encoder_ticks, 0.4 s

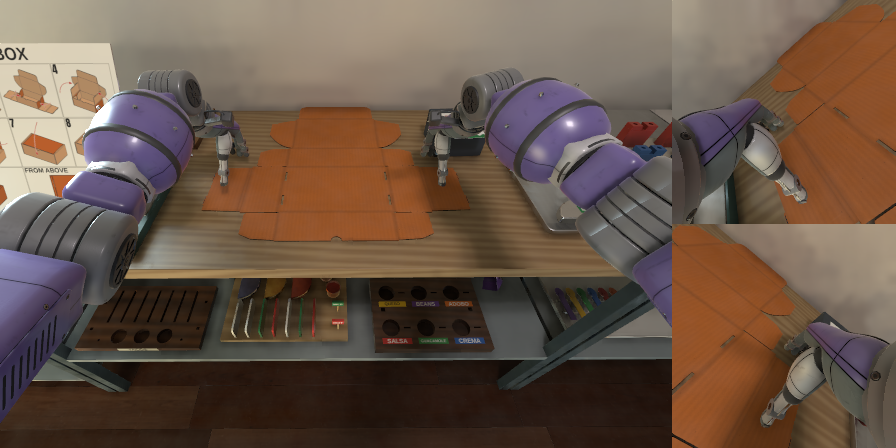R joints 98 23 -62 43 57 -57 13, 726 -219 881, -7 0 -100, 99 7 -7, 96, tips 15 -12 123, 21 106 124, 4 106 125, -13 107 122. L joints 89 14 -22 41 29 -67 -5, 725 228 881, -8 1 -100, -99 13 8, 96, tips 15 12 123, 21 -106 124, 4 -106 125, -13 -107 122. Torso joints 421. Base. Head 0 48. Camera 169 0 1300, 67 0 -74, 0 -100 0
3158,2311,1338,2532,2694,1395,2196,96,15,-12,123,21,106,124,4,106,125,-13,107,122,3058,2208,1801,2510,2379,1290,1990,96,15,12,123,21,-106,124,4,-106,125,-13,-107,122,421,0,0,2048,2048,2593

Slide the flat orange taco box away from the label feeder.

3147,2300,1340,2509,2692,1415,2186,96,15,-12,123,21,106,124,4,106,125,-13,107,122,3054,2203,1799,2486,2379,1316,1983,96,15,12,123,21,-106,124,4,-106,125,-13,-107,122,421,0,0,2048,2049,2593
